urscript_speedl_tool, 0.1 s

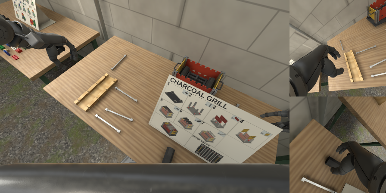R 623 612 235, -37 89 25, 74 45 -50, 60, tips 15 9 125, 24 84 125, 6 84 126, -10 40 66, -21 39 60. L -299 353 380, 0 100 0, -40 0 -92, 40, tips 15 -20 124, 24 -74 125, 6 -75 126, -10 -40 66, -21 -39 60. Base. Head 0 58. Camera 1456, 0 85 53, 100 0 0

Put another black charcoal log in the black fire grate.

speedl(in_tool([-0.008, -0.006, 0.100, 0.00, 0.00, 0.00]), a=5) # right
rq_move(114) # right
set_thumb([0.001, 0.017, 0.000]) # right
set_index([0.000, -0.027, 0.000]) # right
set_middle([0.000, -0.035, 0.000]) # right
set_ring([0.000, 0.000, 0.000]) # right
set_little([0.000, 0.000, 0.000]) # right
speedl(in_tool([0.000, 0.000, 0.000, 0.00, 0.00, 0.00]), a=5) # left
rq_move(149) # left
set_thumb([0.000, 0.000, 0.000]) # left
set_index([0.000, 0.000, 0.000]) # left
set_middle([0.000, 0.000, 0.000]) # left
set_ring([0.000, 0.000, 0.000]) # left
set_little([0.000, 0.000, 0.000]) # left
set_base([0.000, 0.000, 0.00])
set_head([0.00, 0.00])
